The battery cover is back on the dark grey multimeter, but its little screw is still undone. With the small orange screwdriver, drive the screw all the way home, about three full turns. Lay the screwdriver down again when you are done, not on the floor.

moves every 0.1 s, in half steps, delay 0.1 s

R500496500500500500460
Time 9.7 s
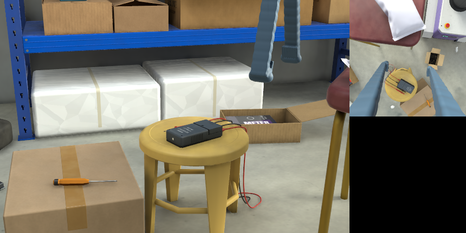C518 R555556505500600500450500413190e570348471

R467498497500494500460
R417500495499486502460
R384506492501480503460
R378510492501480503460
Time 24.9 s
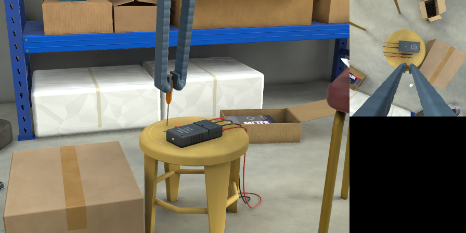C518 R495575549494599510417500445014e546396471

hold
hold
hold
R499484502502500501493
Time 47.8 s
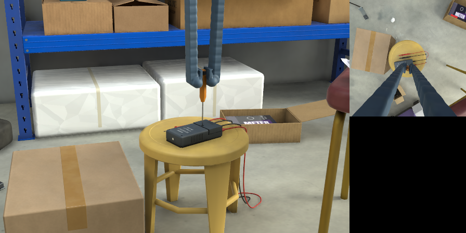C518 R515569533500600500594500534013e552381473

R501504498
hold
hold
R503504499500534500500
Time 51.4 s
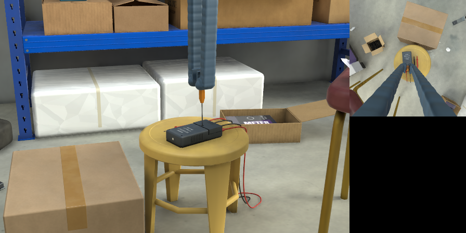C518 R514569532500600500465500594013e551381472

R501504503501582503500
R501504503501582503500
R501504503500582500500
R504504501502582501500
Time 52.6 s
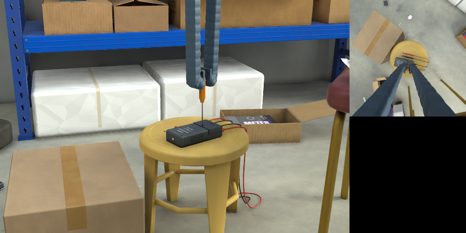C518 R515569533500600500573500568013e552381472

R499492497500436500500
R497498497500422500500
R497496497500420500500
R499496496500420500500
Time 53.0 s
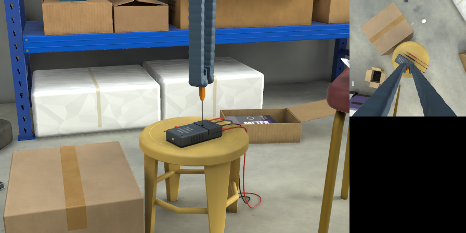C518 R514567532500600500539500592013e552379472

R499496496498420499500
R499496496498420499500
R501496496500420500500
R501498496500420500500
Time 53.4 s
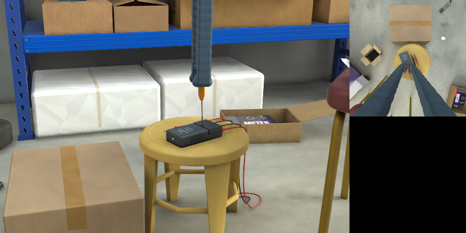C518 R514567531500600500478500598013e551379472

R501496496500420500500
R501498496500418500500
R503496497500420500500
R504496495500420500500
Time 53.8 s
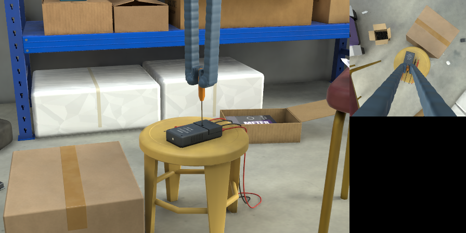C518 R514567531500600500425500566013e551379471

R506496496500420500500
R505496498500422500500
R504496499498422499500
R504496501498422499500
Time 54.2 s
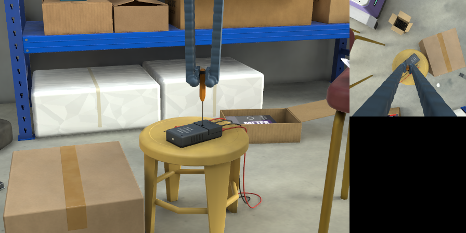C518 R515567530500600500401500511013e551378471

R504496501500422500500
R504496499500422500500
R504496499500422500500
R504496501500422500500
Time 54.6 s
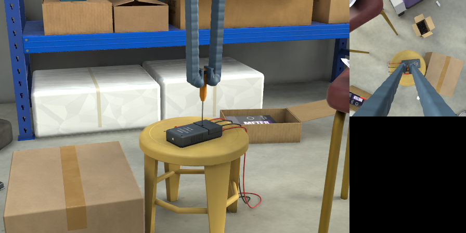C518 R516567530500600500412500453013e552378472

R504496501500424500500
R504498501500424500500
R503498503500422500500
R503496503502422501500
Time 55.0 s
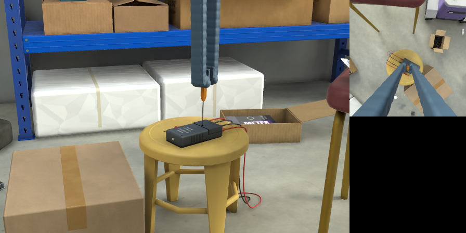C518 R517567531500600500454500411013e552378472

R503496503502422501500
R503496503500420500500
R501496504500420500500
R499496504500420500500
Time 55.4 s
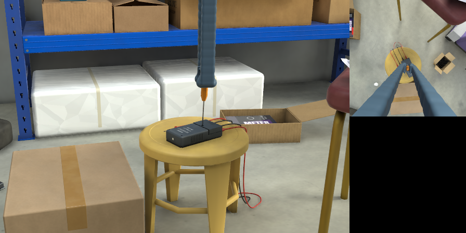C518 R517567531500600500513500401013e553378472

R499496504500420500500
R499498502500420500500
R499498502500420500500
R499496504500418500500
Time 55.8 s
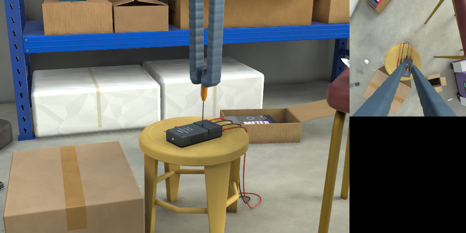C518 R517567532500600500568500427013e553379473

R497496503500418500500
R497498501499420502500
R497498501499420502500
R497496501501420503500
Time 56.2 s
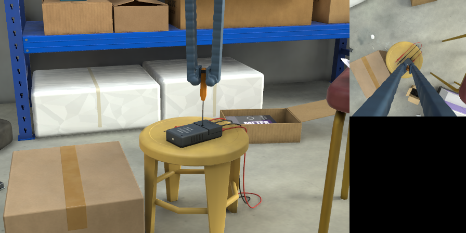C518 R516567533500600500598500480013e552380473

R496496499502422501500
R498498499500446500500
R500500500
R502502501
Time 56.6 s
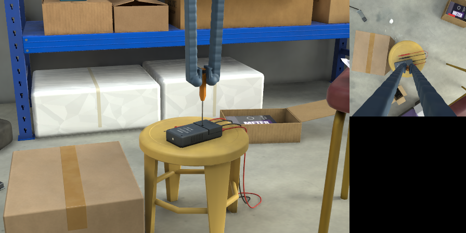C518 R515568533500600500594500533013e552380472

R500502500
R500504500
R500504500
hold
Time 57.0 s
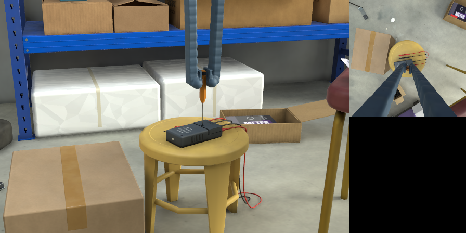C518 R515569533500600500594500534013e552381473

hold
R503504499502534501500
R504504499502568501500
R505504498500578500500
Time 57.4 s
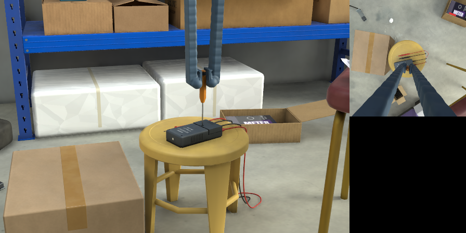C518 R515569533500600500597500524013e552381473

R505504498500580500500
R506504496500582500500
R504504495500582500500
R504504495500580500500
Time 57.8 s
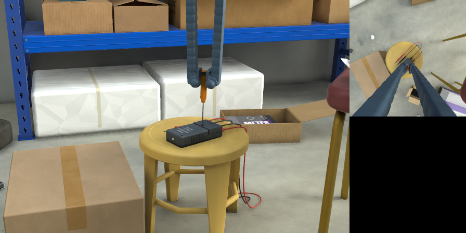C518 R516569533500600500594500465013e553381473

R502504494500580500500
R502504494500582500500
R502504494500582500500
R502504494499582502500
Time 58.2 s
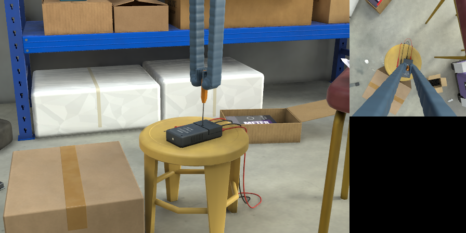C518 R517569532500600500556500417013e553380473

R502504494499580502500
R500504494499580502500
R498504493500582500500
R498504495498582499500
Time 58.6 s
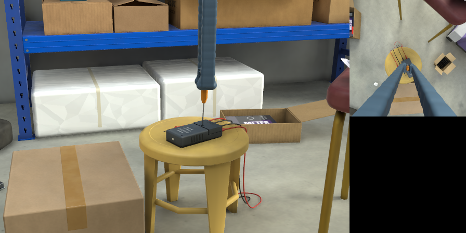C518 R517569531500600501498501400013e553379472

R499504496497582501500
R499504496499582502500
R498504495501580503500
R497504497499580502500
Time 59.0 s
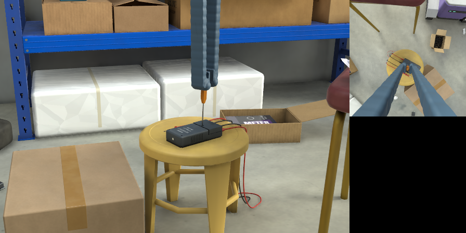C518 R517569531500600500441500419013e552379472

R497504497499580502500
R497504497499582502500
R497504497499582502500
R496504499499582502500
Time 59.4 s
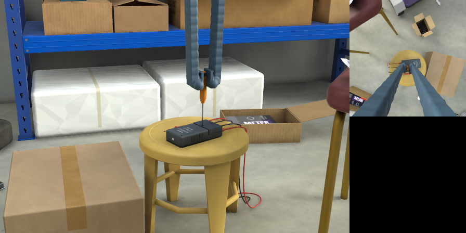C518 R516569530501600500405501468013e551379472

R496504499499582502500
R496504499501582503500
R498504499501582503500
R497504501499580502500
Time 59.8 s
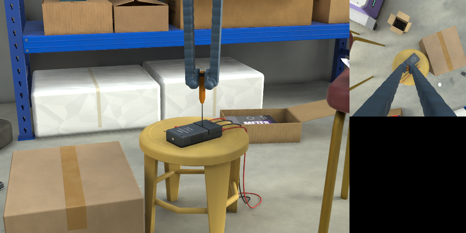C518 R515569530501600500404501529013e551380472

R497504501499574502500
R498504499501548503500
hold
hold
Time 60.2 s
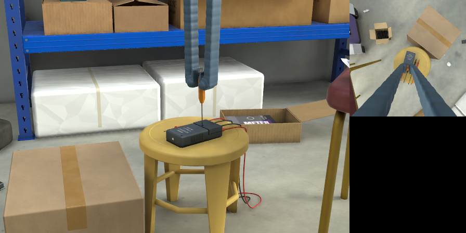C518 R514569531501600500430500572013e551380472

R500504500
R500500500
R501482498
R493460496502498501500
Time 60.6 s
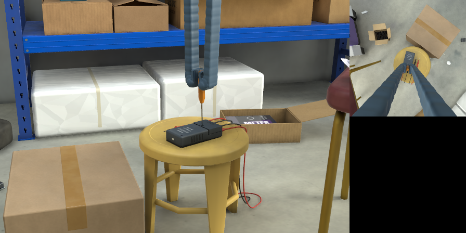C518 R514569531500600500431500572013e551380472

R458442486502486501500
R417442476502470501500
R391460467504446501500
R381480465507428504500
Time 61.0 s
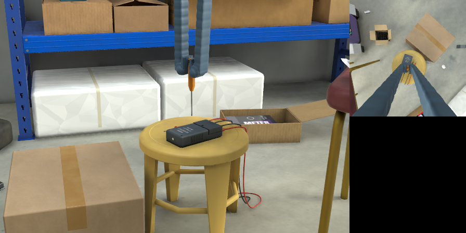C518 R505559528499600502423498564013e547372467

R377500464511422506500
R377510464513422506500
R381520464513424506500
R383530464513424506500
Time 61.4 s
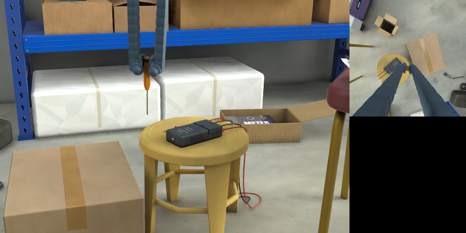C518 R478558520496600507401495511013e533375457

R390546464513424506500
R397560469515424505500
R411578476517428506500
R427592477517434506500
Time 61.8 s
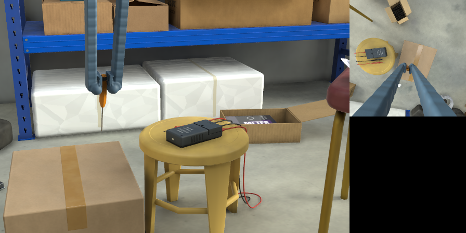C518 R453569513489599512411496454013e521388448

R456588487513454506500
R479574495509474505500
R491552501
R499534502503498503500
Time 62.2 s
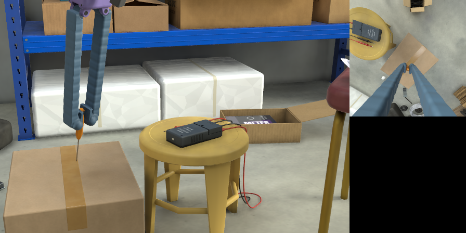C518 R442588510483597515434500425013e517407445

R508518496501500503500
R517514489
R528514480497500497500
R538522469491500490500
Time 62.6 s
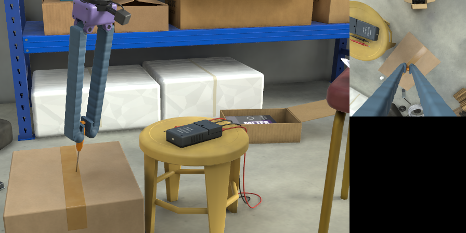C518 R443594509481597516435500424013e517410445

R544536464488500485500
R547550461487500483500
R544560464485500482500
R535560472486500485500
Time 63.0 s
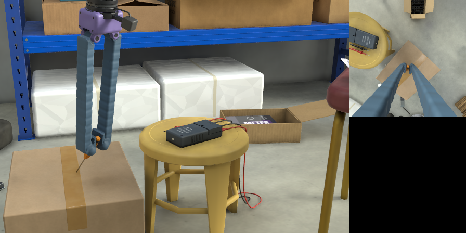C518 R451601502489599510435500424013e517415445

R525560481487500487500
R517558487491502490500
R511548491496502494500
R506534494
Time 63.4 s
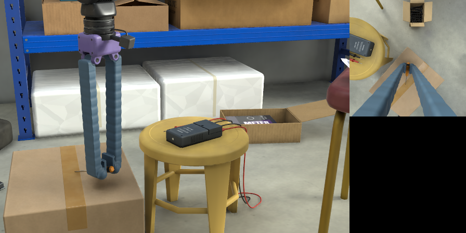C518 R457614497499600500435500424013e520437443

R503518497
hold
hold
hold
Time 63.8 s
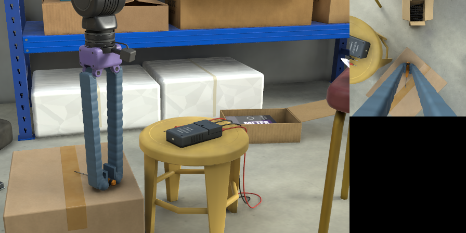C518 R457619497499600501435500424013e521442442

R503500497499500497527
hold
hold
hold
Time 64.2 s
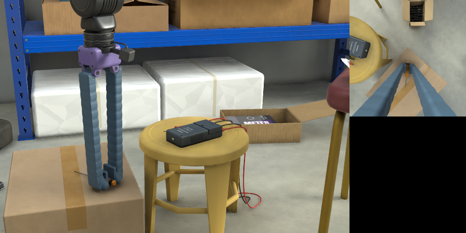C518 R457619497499600501435500424013e521443442

hold
hold
hold
hold
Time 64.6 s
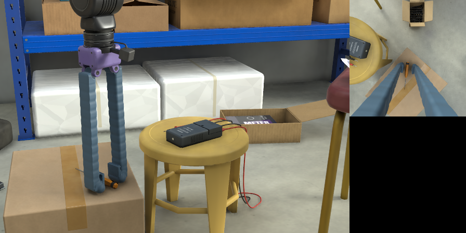C518 R458619496500600500435500424040e521444442

R500494500500500500510
R500478500
R502454501500500500520
R499424502
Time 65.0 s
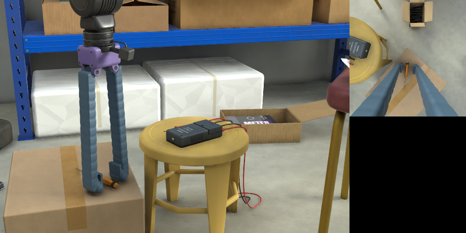C518 R458618496500600500435500424050e521442442

R500404500500500500524
R501394498
R503400499
R503440499
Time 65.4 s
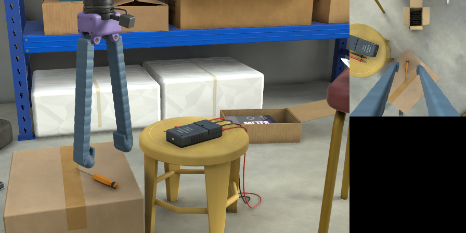C518 R457599496498600502435500424090e517417445

hold
R503500499
R500496500
hold
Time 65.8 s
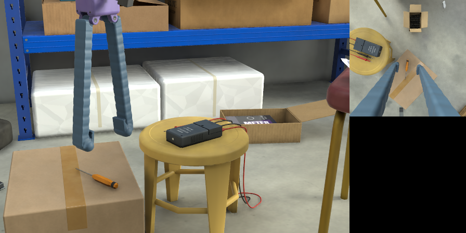C518 R458592496500600501435500424090e517410445

hold
hold
hold
hold
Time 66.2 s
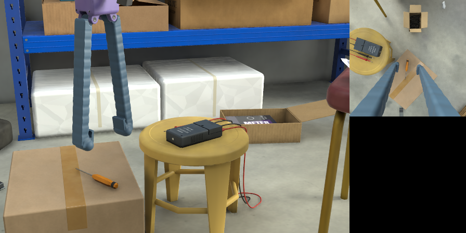C518 R457591496500600500435500424090e517411445

hold
hold
hold
hold
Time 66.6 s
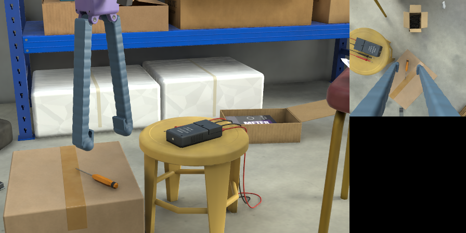C518 R457592496500600500435500424090e517411445

hold
hold
hold
hold
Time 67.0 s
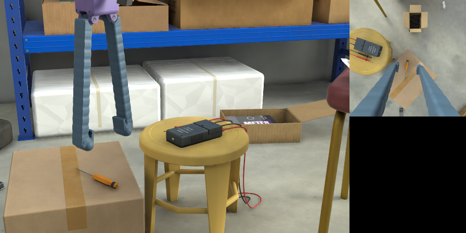C518 R457592496500600500435500424090e517411445

done
